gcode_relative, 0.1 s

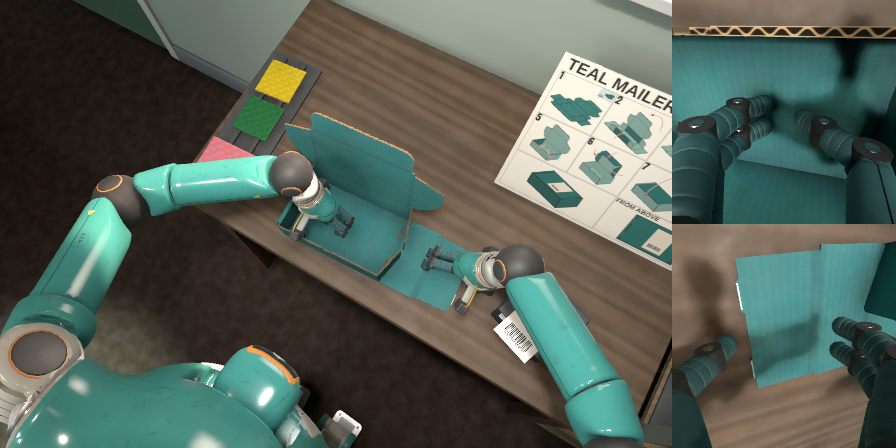R 487 -157 33, -1 34 -94, -5 94 34, 80, tips 0 -49 145, 12 48 147, -12 48 147. L 466 100 22, 6 -21 -98, 0 98 -21, 18, tips 0 17 144, 12 -17 147, -12 -18 147. Base. Camera 228 -149 1042, 22 23 -95, 51 -85 -8

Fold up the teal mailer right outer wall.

T1 G91 G1 X-0.6 Y0.3 Z0.5 A-0.1 B0.0 C0.2 S80.8
T2 G91 G1 X0.0 Y0.0 Z0.0 A0.0 B0.0 C0.0 S34.8
